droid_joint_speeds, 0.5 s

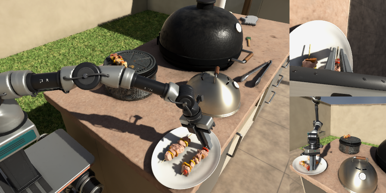R joints 40 80 -37 31 38 49 -58, 540 -636 35, 23 -38 -90, -6 -93 37, 14. Torso joints 279. Camera -66 -810 743, 60 52 -61, 65 -76 -1

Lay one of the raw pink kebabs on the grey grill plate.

[0.03, 0.04, 0.00, -0.09, -0.01, 0.03, 0.01, 0.89, 0.000]
